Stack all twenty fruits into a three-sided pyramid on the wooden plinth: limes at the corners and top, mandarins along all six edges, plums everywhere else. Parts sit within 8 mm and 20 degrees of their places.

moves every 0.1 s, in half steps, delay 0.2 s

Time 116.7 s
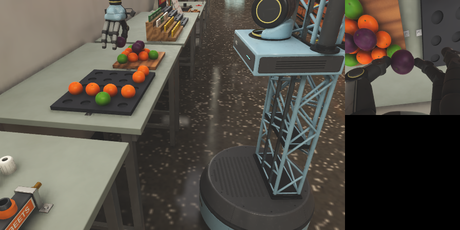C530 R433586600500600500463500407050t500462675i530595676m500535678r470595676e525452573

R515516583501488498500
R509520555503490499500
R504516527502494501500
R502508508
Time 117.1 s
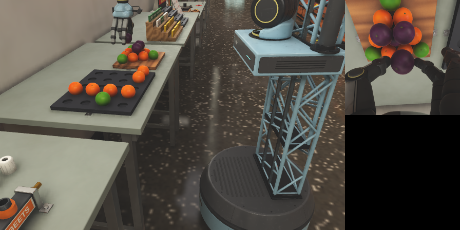C530 R437588621501600500472500404050t500462675i530595676m500535678r470595676e526457582

hold
hold
R500500500500498500500
R503514499
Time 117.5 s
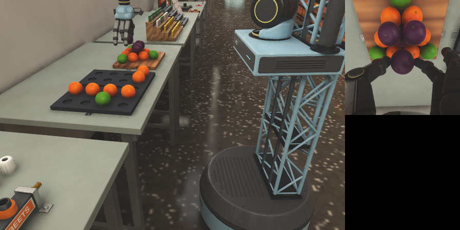C530 R438590623500600500474500404050t500462675i530595676m500535678r470595676e526458583

R504530497
R505542498
R504542497t500506499m500491498
R504530497t500502500m500497500
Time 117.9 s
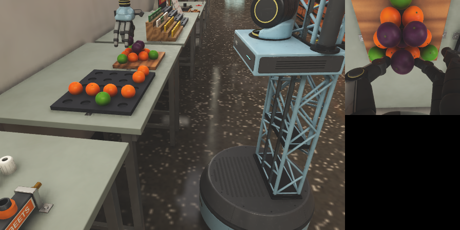C530 R438594623500600500475500403050t500462675i530595676m500535678r470595676e525460585

R501516498t500499500m500501500
R500506500
Rt500499500
Rt500499500m500500499
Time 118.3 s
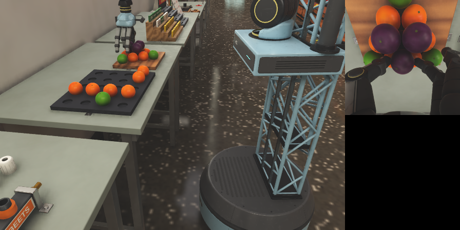C530 R439600623500600500475500403053t500461676i530595676m500537678r470595676e524462585

Rt500497500m500502500
Rt500493500i500510495m500507500r500510495
R500490500t500493500i500517491m500507500r500517491
R500474500t500496500i500519489m500505500r500517490
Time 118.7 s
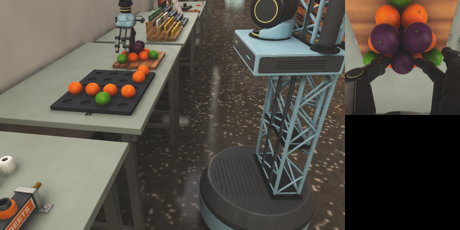C530 R439600623500600500475500403057t500459676i530595676m500539678r470595676e524462585

R499454493i500515489r500516489
R496434478i500511491r500513490
R491432448i500510492r500510493
R483446412r500506495
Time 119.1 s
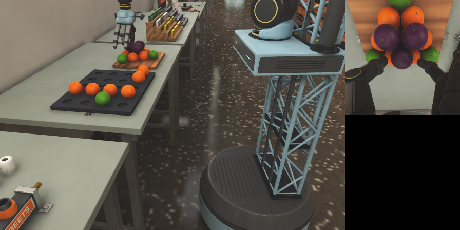C530 R438591621500600500474500403067t500454676i530617663m500545678r470618662e526457583

R479470385i500504497
R475488376r500501499
R477500372
R475508371r500501499
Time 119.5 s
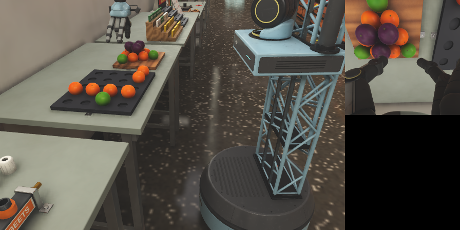C530 R435584603500600500475500403067t500454676i530625657m500545678r470623658e527451575

R477512372
R476512374
R476512374
R475512371
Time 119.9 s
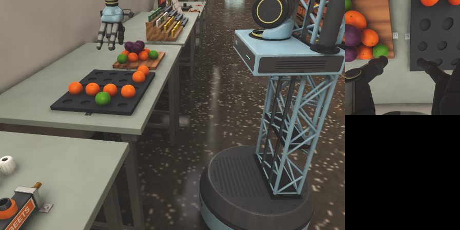C530 R429586574500600500474500403067t500454676i530625657m500545678r470624657e521448560

R475512371
R477512372
R476512374
R476512374
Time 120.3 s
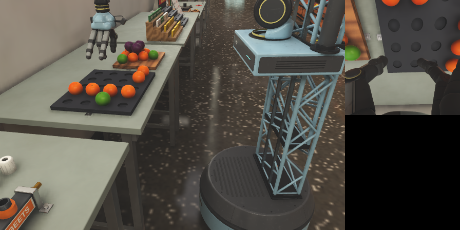C530 R424588548500600500474500403067t500454676i530625657m500545678r470625657e516448548

R476514374
R476516374
R479518382
R482522398
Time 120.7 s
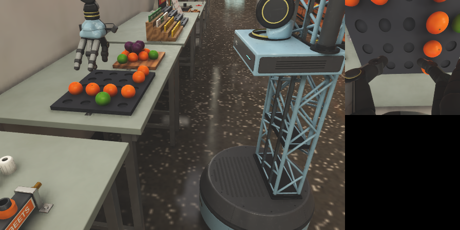C530 R420591525500600500474500403067t500454676i530625657m500545678r470625657e511450539

R487524423
R490526450
R495520475
R498510490
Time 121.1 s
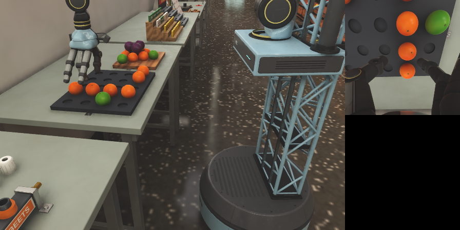C530 R416596505500600501474501403067t500454676i530625657m500545678r470625657e504455527

hold
hold
R500500500
R500512500
R500530500
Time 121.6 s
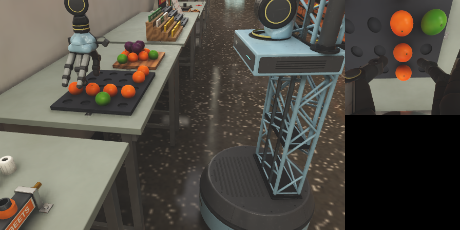C530 R416597503500600500475500403067t500454676i530625657m500545678r470625657e503456526

R500548500t500503500m500497500
R500556500t500505500m500495500
R500552500
R500536500t500505500m500495500
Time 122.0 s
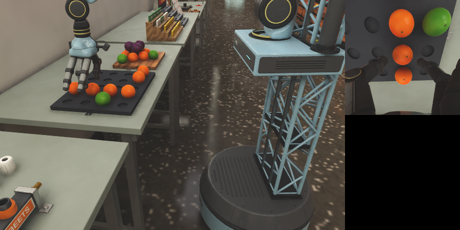C530 R416604503500600500475500403065t500455676i530625657m500543678r470625657e500461526

R500522500t500505500m500495500
Rt500505500m500495500
Rt500501500m500499500
Rt500503500i500499501m500494499r500498502
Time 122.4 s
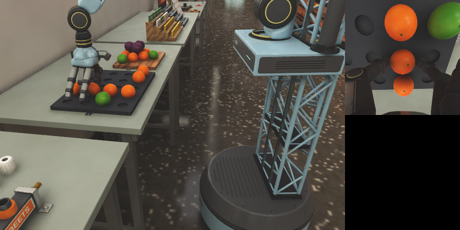C530 R416611503500600500475500403055t500460676i530625657m500538678r470625657e497464526

Rt500506499i500495504m500490498r500495505
R500490500t500507498i500491508m500488497r500493506
R500474500r500492506
R506452510t500508499i500492506m500488498r500492506
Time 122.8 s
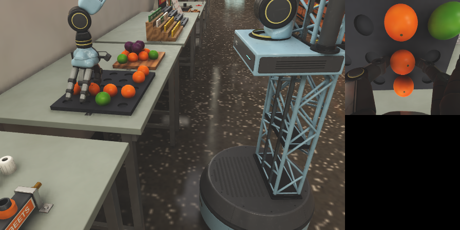C530 R416611503500600500475500403053t500461676i530620661m500537678r470621661e498463526

R513432527t500508499i500492506r500492506
R524430558i500492506r500492505
R537438588i500492505r500492505
R547456608i500497502r500492505
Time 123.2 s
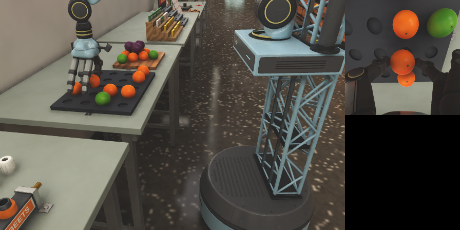C530 R418599509500600500475500403052t500462676i530611668m500536678r470610668e504455529

R551468617i500499501r500492505
R551478622i500498501r500492505
R553484623i500499500r500494503
R553486623
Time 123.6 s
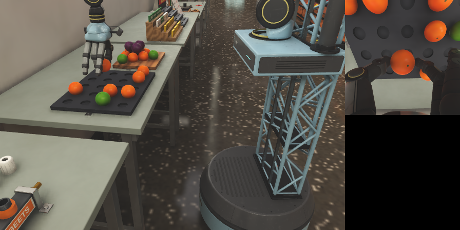C530 R427592529500600500475500403051t500462676i530608670m500536678r470602673e513448538

R553486623
R551486622i500507496r500498501
R551486622
R552486620
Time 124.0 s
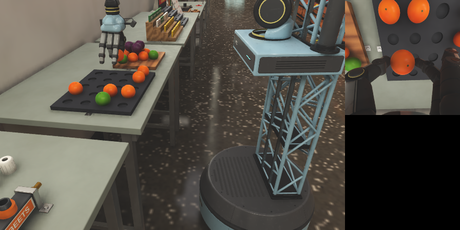C530 R438589554500600500475500403051t500462676i530601675m500536678r470597675e522443550

R554486621
R553486623
R553484623
R552488620
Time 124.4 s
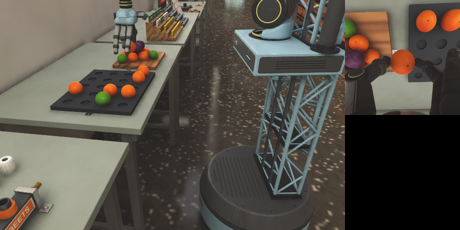C530 R450586582500600500475500403051t500462676i530607671m500536678r470596676e534440563

R552492620
R548500614
R543508602
R532518576
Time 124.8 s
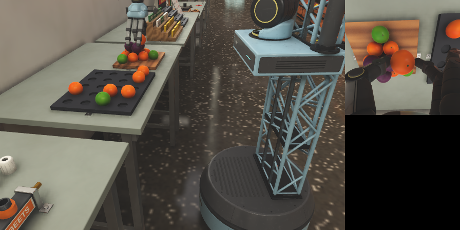C530 R459584604500600499475499403051t500462676i530607671m500536678r470596676e540440571

R520526547
R509526521
hold
hold
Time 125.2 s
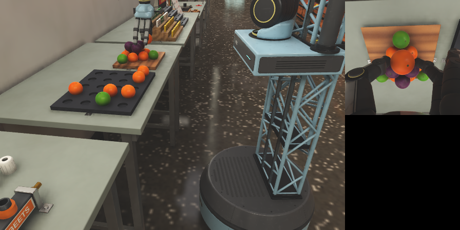C530 R465589618500600499475499403051t500462676i530607671m500536678r470596676e543443579

R501498498
hold
R500508500
R497524501
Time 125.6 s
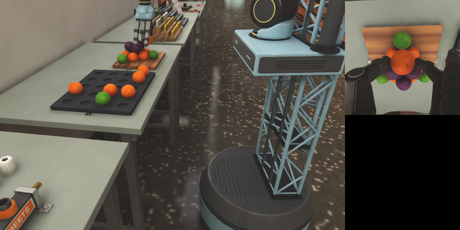C530 R465590618500600500475500403051t500462676i530607671m500536678r470596676e542443579

R496538500
R494542499
R496534500t500504499i500501500m500494499
R498524499t500501500m500499500
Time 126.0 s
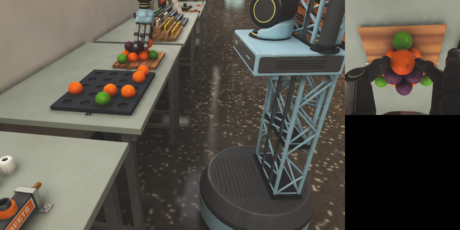C530 R465596618500600500475500403051t500462676i530607671m500536678r470596676e539447582

R498512499t500499500m500501500
R498504499t500499500i500501500
R500500500t500499500i500499501m500501500
Rt500499500i500499501
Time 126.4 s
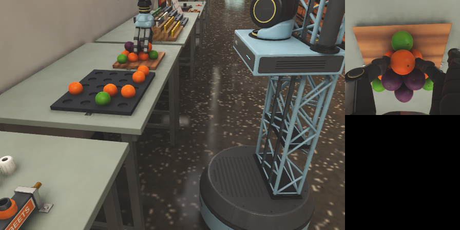C530 R464600618500600500475500403055t500460676i530608670m500538678r470596676e538449583

Rt500495500i500501500m500504500r500502499
R500496500t500492500i500508494m500507500r500515492
R500482500t500494500m500505500r500517490
R499464497t500497500i500511492r500516490
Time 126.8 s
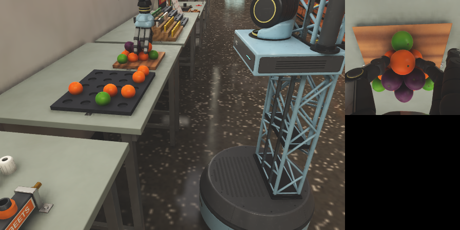C530 R464600618500600500475500403062t500456676i530608670m500542678r470600674e538448583

R497442485i500512491r500513490
R494432465500502500500i500509492r500512490
R483438430500506500500i500505495r500509493
R475456398500510500500i500505496
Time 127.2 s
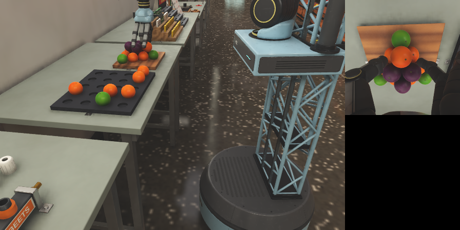C530 R464589615500600500474500403067t500454676i530621661m500544678r470619662e542443578

R469480379500514500500i500503497r500502498
R469496375498516499500
R470506373498518499500i500505496r500501499
R470510373498520499500i500503497r500503497
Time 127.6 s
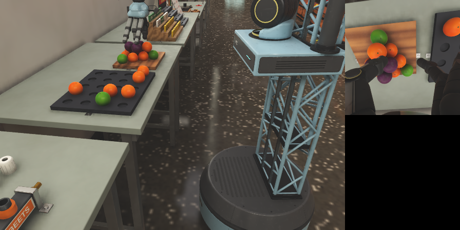C530 R458584593500600500465500406067t500454676i530619662m500544678r470621660e540437565

R470512373500522500500r500503497
R469514375500522500500i500505496r500505496
R469512375500522500500i500505496
R470512373498522499500r500505496
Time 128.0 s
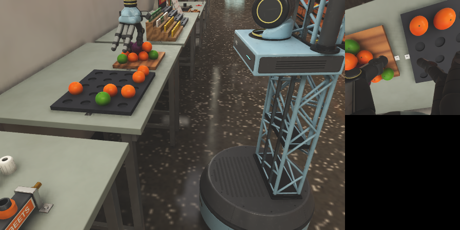C530 R451586567500600500451500413067t500454676i530619662m500544678r470621661e533436552

R470512373498524499500i500504497
R469512375500524500500r500501499
R470512373499522502500
R470512373499522502500
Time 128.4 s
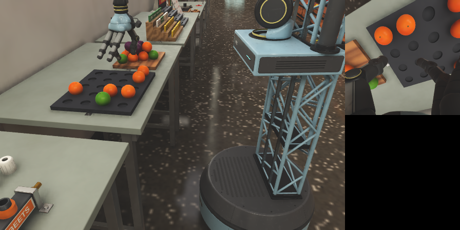C530 R445589541500600500437501422067t500454676i530624658m500544678r470625657e526437539

R469514375497520501500
R470518378498520499500
R474522391500518500500
R478524409499516502500
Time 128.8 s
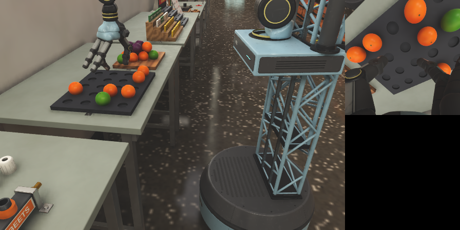C530 R439591518500600500427500431067t500454676i530624658m500544678r470625657e521439529

R485526438499514502500
R492524464499512502500
R497516485500508500500
hold
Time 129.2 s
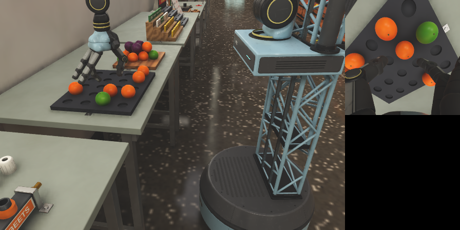C530 R435597501500600500419500442067t500454676i530624658m500544678r470625657e514445517

hold
hold
hold
R500520500
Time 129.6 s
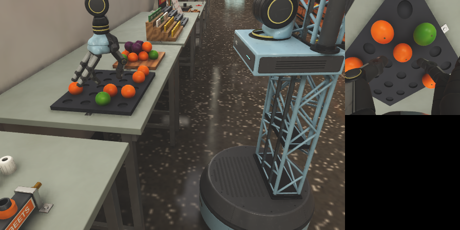C530 R435598500500600500418500443067t500454676i530624658m500544678r470625657e514445516

R500540500t500502500m500498500
R500556500t500505500m500495500
R500554500m500495500
R500544500t500505500m500495500
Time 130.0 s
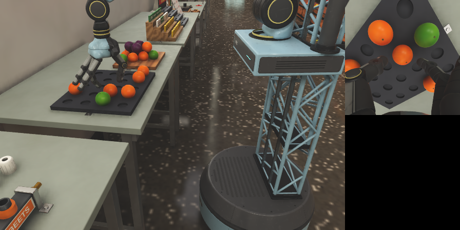C530 R435603500500600500418500443066t500454676i530624658m500544678r470625657e512447516

R500530500t500505500m500495500
Rt500505500m500495500
Rt500501500m500499500
R502500501t500503500i500499500m500495499r500498501
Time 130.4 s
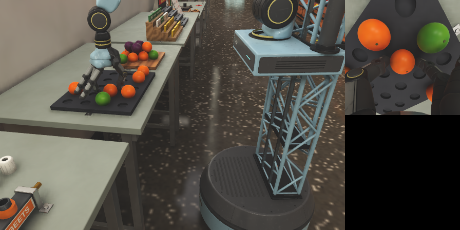C530 R435611500500600500418500443055t500460676i530624658m500538678r470625657e506452515

Rt500506499i500496503m500490498r500495505
R500498500t500508498i500493506m500487497r500493506
R500482500i500493505r500492506
R500462504t500509498i500494504m500487497r500492506
